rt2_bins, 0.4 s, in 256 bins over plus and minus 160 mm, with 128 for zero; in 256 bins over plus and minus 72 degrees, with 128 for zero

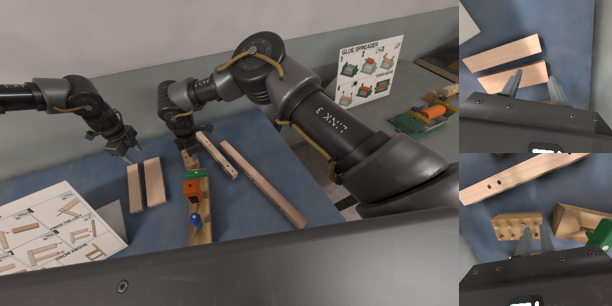R 504 89 100, 0 0 -100, -91 -41 0, 18. L 531 321 107, 0 0 -100, 96 -26 0, 53. Base. Camera 121 -10 658, 55 -8 -83, -14 -99 0

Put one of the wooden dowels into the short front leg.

0 127 129 115 128 128 128 214 128 128 128 128 128 128 131 128 128 128
